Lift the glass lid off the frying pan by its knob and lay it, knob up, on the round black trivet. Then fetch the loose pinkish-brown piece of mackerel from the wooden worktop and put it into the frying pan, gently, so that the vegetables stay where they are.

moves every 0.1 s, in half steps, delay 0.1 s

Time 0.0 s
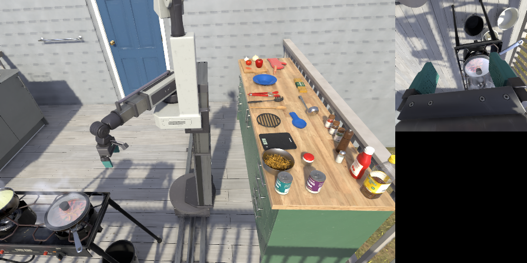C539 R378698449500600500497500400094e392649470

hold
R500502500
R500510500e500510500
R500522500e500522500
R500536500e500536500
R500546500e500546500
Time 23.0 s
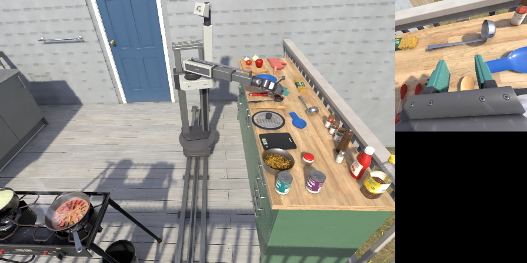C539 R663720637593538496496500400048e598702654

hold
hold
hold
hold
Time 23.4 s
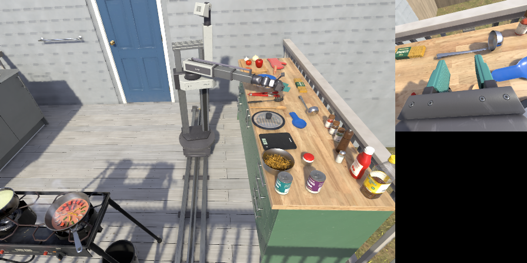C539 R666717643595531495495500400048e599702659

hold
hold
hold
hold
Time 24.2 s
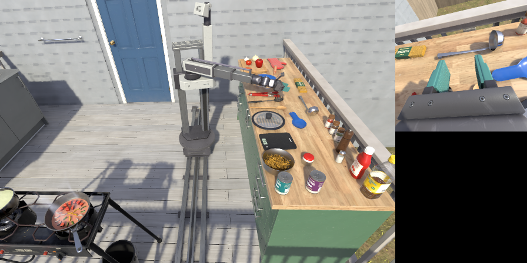C539 R666717645595531496495500400048e599702661

B465505501
B460507501
B453509501
B447509501
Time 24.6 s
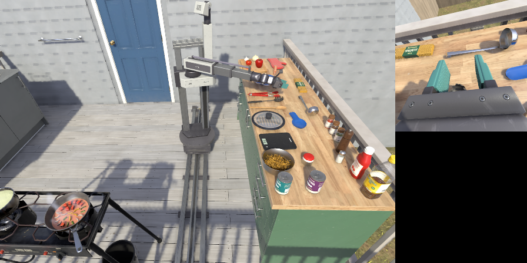C539 R667717658595531496496500400048e600702675

B442510501
B437511501
B433512501
B429513501
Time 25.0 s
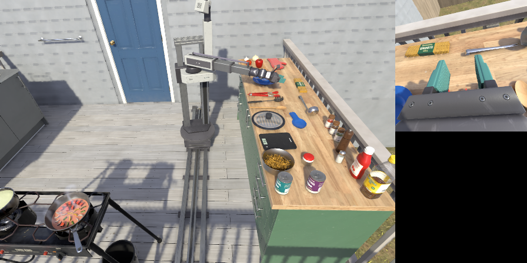C539 R668717682595531496496500400048e601702698

B427513501
B426513501
B426514501
B424514501
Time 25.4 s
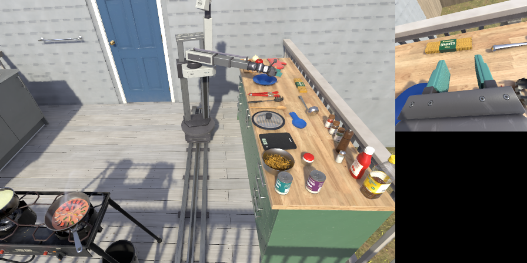C539 R670717713595531496496500400048e603702728

B425513501
B426514501
B428514501
B431513501
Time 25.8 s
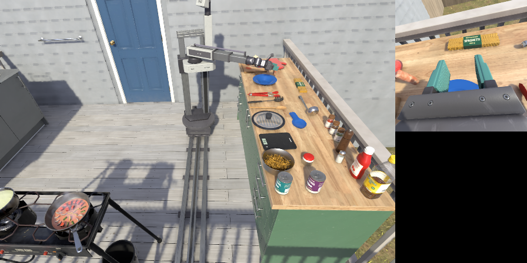C539 R672716745595531496496500400048e605702760

B435512501
B438511501
B444510501
B449510501
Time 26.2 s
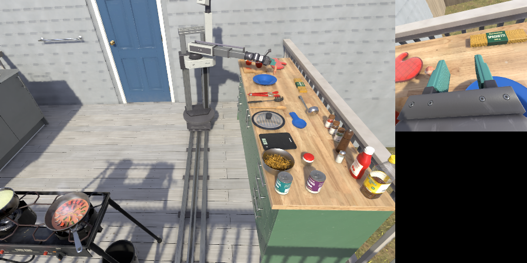C539 R674717773595531497497500400048e607702788

B455509501
B461507500
B468506500
B475505500
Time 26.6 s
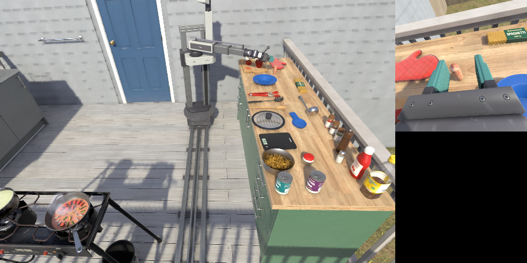C539 R675717793595531497497500400048e608702808

B483503501
B491502501
hold
hold
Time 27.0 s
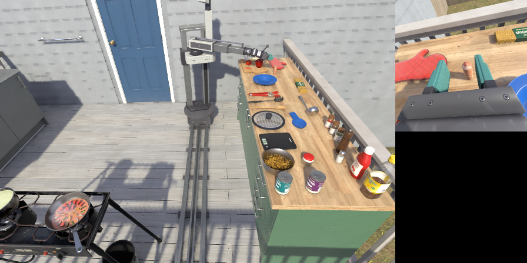C539 R676716801595531497497500400048e608702816

hold
hold
hold
hold
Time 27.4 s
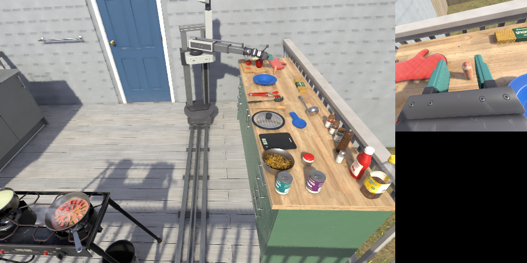C539 R676717801595531497497500400048e608702816

hold
R500504500
R500514500e500514500
R500530500e500530500
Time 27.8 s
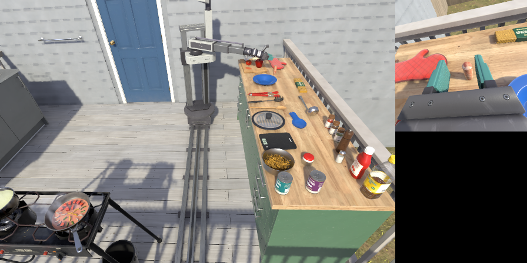C539 R676717801595531497497500400048e609702816

R500546500e500542500
R500560500e503552500
R500566500e503554500
R500564500e503552500
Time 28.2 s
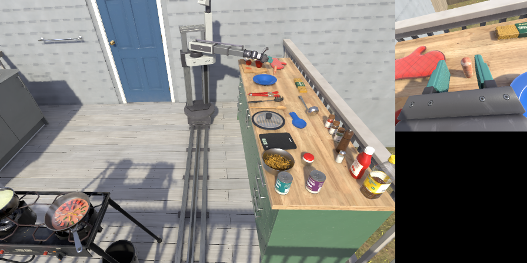C539 R676724801595532497497500400048e609709816

R500560500e501552498
R500558500e500552500
R500558500e500552500
R500552500e500552500
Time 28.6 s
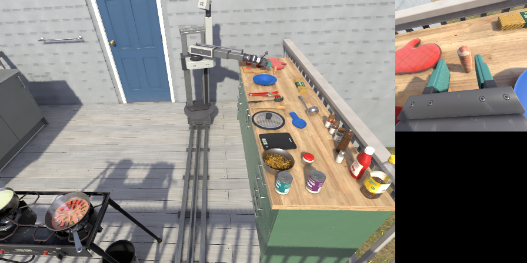C539 R676735801594533497497500400048e609719816

R500540500e497548500
R500524500e497530500
hold
hold
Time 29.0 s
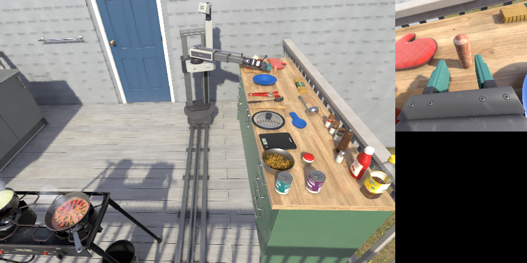C539 R676743801595531497497500400048e609727816

R500498500
hold
hold
R521500494500502500500
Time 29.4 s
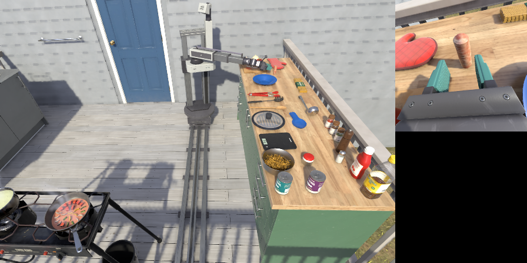C539 R676743801595531497497500400048e609727816

R540500490
R559500490500502500500
R559500493500502500500
R549500498
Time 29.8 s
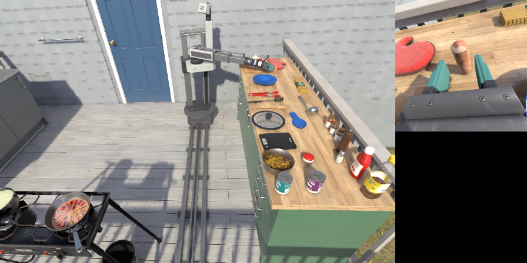C539 R682743799595531496496500400048e614727815

R538500499
R520500499
hold
hold
